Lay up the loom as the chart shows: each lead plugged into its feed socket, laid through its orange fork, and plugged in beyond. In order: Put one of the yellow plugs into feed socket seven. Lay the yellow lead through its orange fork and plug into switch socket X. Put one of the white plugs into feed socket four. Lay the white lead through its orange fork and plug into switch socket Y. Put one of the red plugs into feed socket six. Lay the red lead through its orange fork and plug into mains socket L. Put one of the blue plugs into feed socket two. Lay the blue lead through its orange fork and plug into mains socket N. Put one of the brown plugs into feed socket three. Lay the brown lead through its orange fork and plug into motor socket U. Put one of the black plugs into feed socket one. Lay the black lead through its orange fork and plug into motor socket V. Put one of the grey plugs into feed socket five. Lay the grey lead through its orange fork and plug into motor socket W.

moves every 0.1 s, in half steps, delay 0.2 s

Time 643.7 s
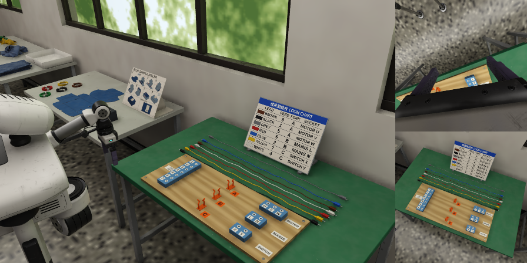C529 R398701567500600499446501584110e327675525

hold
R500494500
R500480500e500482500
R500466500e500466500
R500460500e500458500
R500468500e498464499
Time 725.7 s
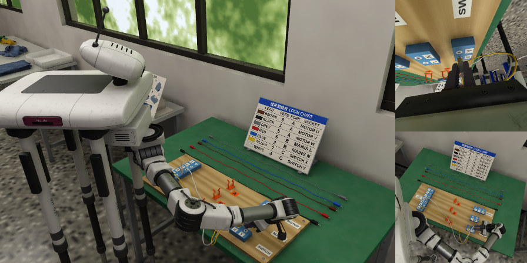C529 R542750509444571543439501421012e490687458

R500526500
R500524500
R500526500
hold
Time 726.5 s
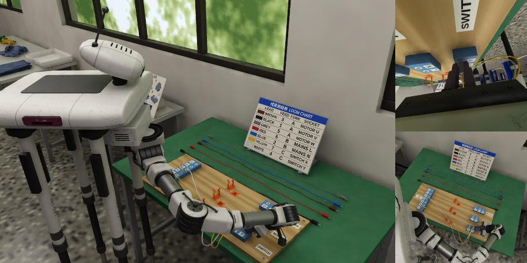C529 R542755509443570544439501421012e491691459

R497498501
R497496501
hold
hold
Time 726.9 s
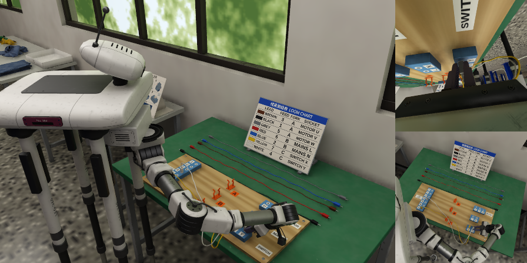C529 R542755509444571543439501421012e490690459

R497498501500500500510
R497498501500500500509
hold
hold
R503494499
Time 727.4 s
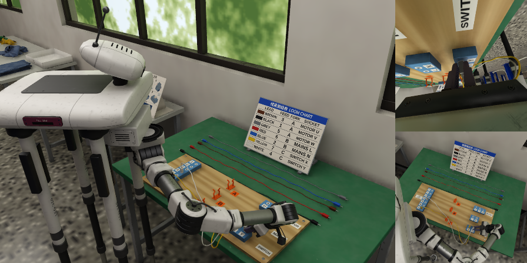C529 R542755509445571543439501421022e490690458

R506486496
R510472491
R517458485
R521442485
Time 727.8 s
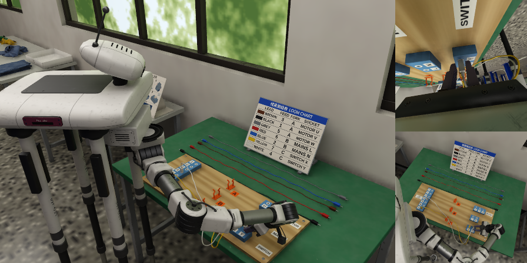C529 R542754509445571543439501421021e490689458

R519430486
R515416489
R509406493e507420505
R505406498e507402509
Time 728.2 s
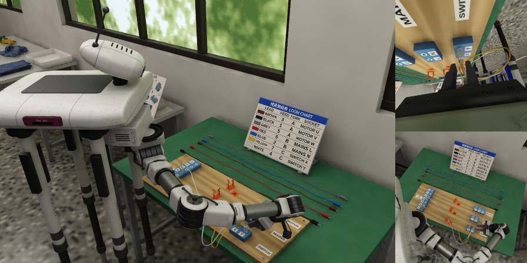C529 R546740505445571543439501421021e492681459

R502412501e502418510
R500432500e498454506
R500454500e498476504
R500476500e499488502
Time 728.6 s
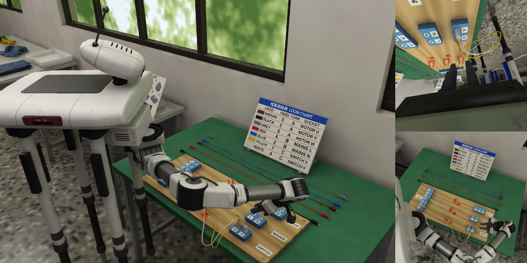C529 R548723505445572543439500421021e492666460

hold
R498498499
hold
hold
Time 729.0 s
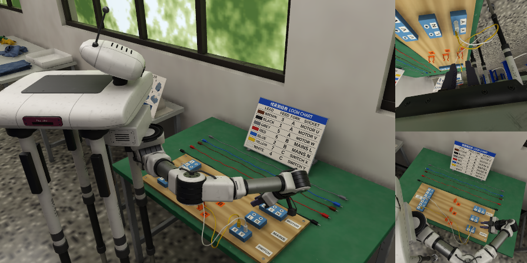C529 R548717505445571543439501421021e492663461

B502499504
B506494516
B512488532
B517482548
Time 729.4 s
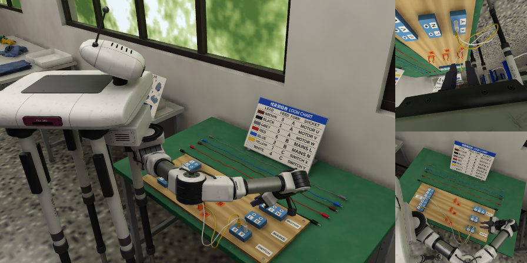C529 R548717506444571543440501420021e494663461

B522477560
B525475567
B526475568
B524476564
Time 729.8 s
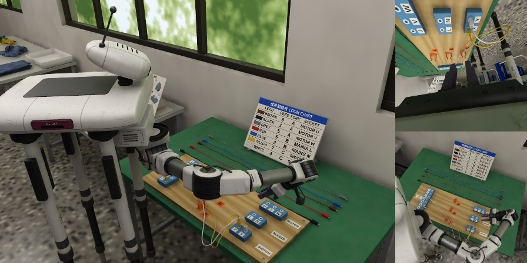C529 R557717518440571536450501414021e508663467

B520479556
B515484543
B509491527
B504497510
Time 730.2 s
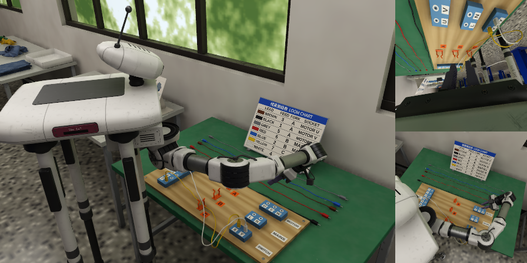C529 R569717539434571524467500406021e529663480

hold
hold
hold
hold
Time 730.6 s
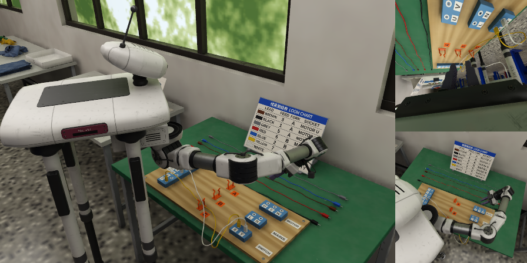C529 R571717545433571521471500404021e534663484

R498500506503498499500
R493500512505494498500
R486502524509490495500
R480502537512486492500
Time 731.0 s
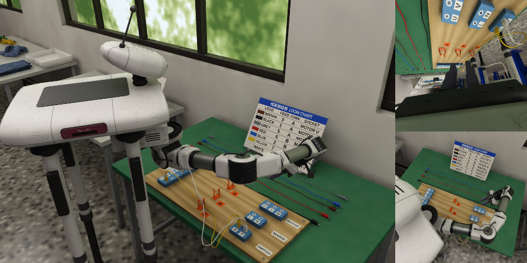C529 R570717545433571521472502404021e534663484

R473502549518480488500
R466502560521474485500
R462502564523472486500
R462502566523472486500
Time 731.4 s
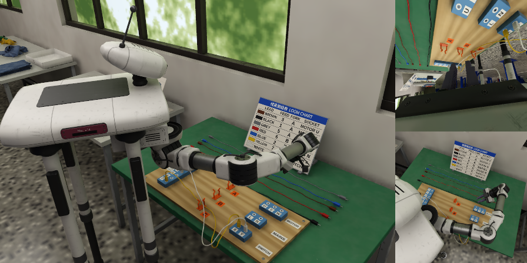C529 R565717554436574520484513402021e534664483

R463502567526472485500
R463502569526472485500
R463502569526472485500
R461502568525472487500
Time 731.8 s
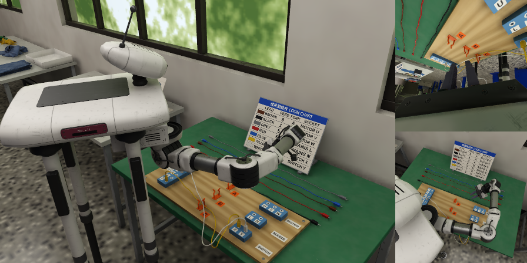C529 R558718568440577521507531405021e536667484

R462502566526474485500
R463502567524474484500
R463504567524472484500
R463504569525472487500
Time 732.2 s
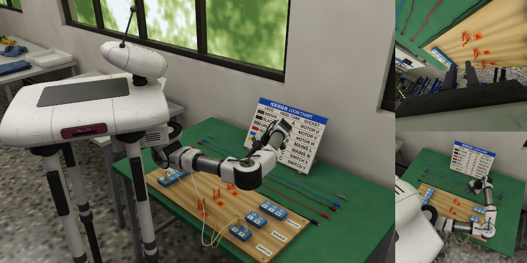C529 R550718582444579523529545416021e539672488

R463506569525472487500
R461506568524472484500
R461506568524472484500
R463506569526472485500
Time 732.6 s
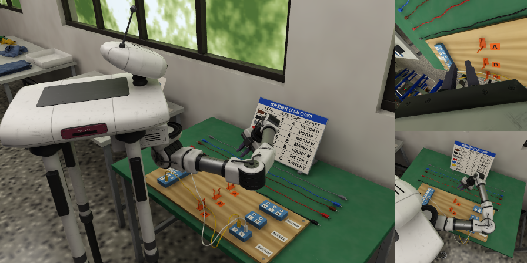C529 R542719596447581526550554433021e543676494

R463508569526472485500
R461510568526474485500
R461512568526474485500
R463512569526472485500
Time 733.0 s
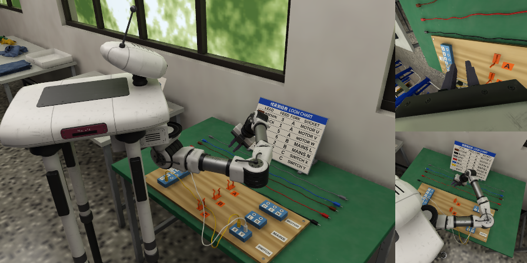C529 R534721611451582530568558455021e548681502

R463512569524472484500
R461514568524472484500
R461516568524472484500
R461516568526472485500
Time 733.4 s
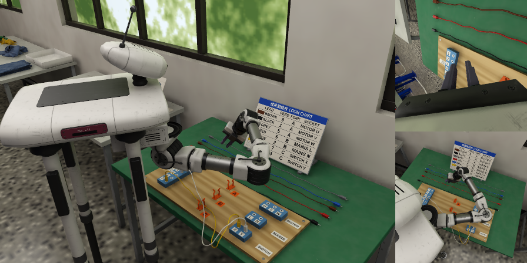C529 R525724627453581535582554484021e552686516

R463516569526472485500
R463518567526474485500
R461518568526474485500
R461518568524472484500
